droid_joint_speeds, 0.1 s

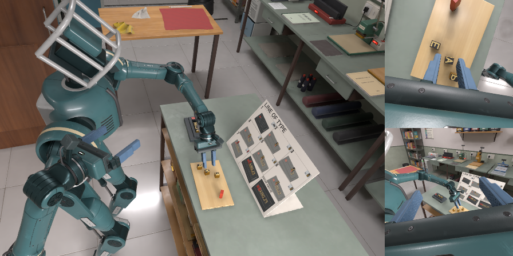R joints -17 66 86 129 -36 71 -21, 232 -291 524, 54 84 -7, 83 -52 22, 110. L joints 77 25 -90 86 -99 58 -6, 527 7 74, 17 -40 -90, -92 -39 -1, 31. Torso joints 441. Base. Camera 388 -794 1083, 4 71 -71, 100 4 9

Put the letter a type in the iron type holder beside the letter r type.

[0.00, 0.00, 0.00, 0.00, 0.00, 0.00, 0.00, 0.00, -0.02, -0.04, -0.01, -0.03, -0.02, -0.01, 0.02, 0.72, 0.000, 0.000, 0.000, 0.00]
